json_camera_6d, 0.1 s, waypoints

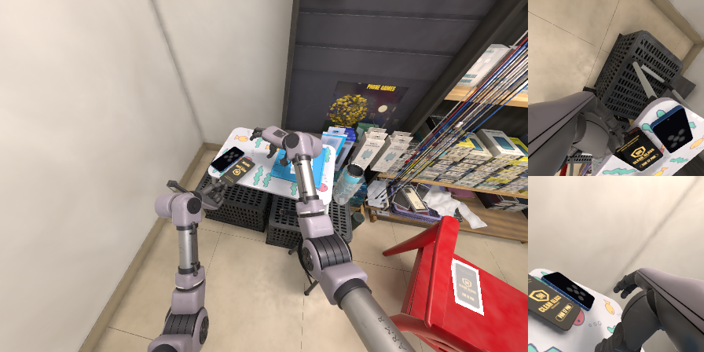R -10 -120 726, -40 23 89, -64 -76 -8, 84, tips 15 -2 124, 25 97 125, 5 97 125, -11 40 66, -27 38 59. L -163 34 702, 63 -57 53, 5 -65 -76, 0, tips 15 -43 123, 21 -52 125, 5 -52 124, -12 -43 56, -28 -40 51. Base. Head -3 53. Camera 1149, 0 -60 -80
{"right": {"position": [-0.010, -0.120, 0.726], "rotation": [-0.659, 0.602, -0.451, -0.640, -0.764, -0.085], "gripper": 0.084, "thumb": [0.015, -0.002, 0.124], "index": [0.025, 0.097, 0.125], "middle": [0.005, 0.097, 0.125], "ring": [-0.011, 0.040, 0.066], "little": [-0.027, 0.038, 0.059]}, "left": {"position": [-0.163, 0.034, 0.702], "rotation": [-0.776, -0.505, 0.377, 0.049, -0.645, -0.762], "gripper": 0.000, "thumb": [0.015, -0.043, 0.123], "index": [0.021, -0.052, 0.125], "middle": [0.005, -0.052, 0.124], "ring": [-0.012, -0.043, 0.056], "little": [-0.028, -0.040, 0.051]}, "base": [0.000, 0.000, 0.000], "head": [-0.052, 0.929]}

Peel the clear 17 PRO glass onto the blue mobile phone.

{"right": {"position": [-0.012, -0.119, 0.727], "rotation": [-0.659, 0.602, -0.451, -0.640, -0.764, -0.085], "gripper": 0.075, "thumb": [0.015, 0.003, 0.124], "index": [0.025, 0.092, 0.125], "middle": [0.005, 0.092, 0.125], "ring": [-0.011, 0.040, 0.066], "little": [-0.027, 0.037, 0.059]}, "left": {"position": [-0.163, 0.035, 0.704], "rotation": [-0.776, -0.503, 0.380, 0.058, -0.658, -0.751], "gripper": 0.000, "thumb": [0.020, -0.071, 0.109], "index": [0.020, -0.034, 0.117], "middle": [0.005, -0.042, 0.119], "ring": [-0.012, -0.043, 0.055], "little": [-0.027, -0.040, 0.051]}, "base": [0.000, 0.000, -0.001], "head": [-0.067, 0.933]}
